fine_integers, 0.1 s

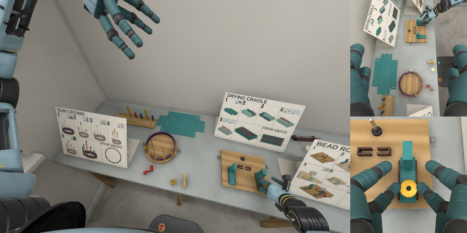R 397 -375 75, 70 -1 -71, -1 -100 1, 43, tips 19 -29 131, 19 30 131, -19 19 134, -19 -19 134. L 455 163 644, 9 -73 -68, -99 -2 -11, 112, tips 19 66 131, 19 -66 131, -19 -66 131, -19 66 131. Base. Camera 130 16 732, 66 14 -74, 21 -98 0
39716,-37466,7495,28980,-87,11920,4269,1856,-2920,13078,1857,2969,13141,-1857,1906,13384,-1857,-1913,13393,45456,16287,64397,17444,-17923,8723,11170,1857,6611,13104,1857,-6615,13100,-1857,-6615,13100,-1857,6614,13101,0,0,0

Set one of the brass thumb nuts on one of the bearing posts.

39687,-37396,6786,28983,-90,11918,4241,1856,-2920,13076,1857,2947,13137,-1857,813,13087,-1857,-755,13065,45454,16294,64400,17430,-17908,8737,11170,1857,6612,13103,1857,-6616,13100,-1857,-6616,13100,-1857,6616,13100,-3,4,4
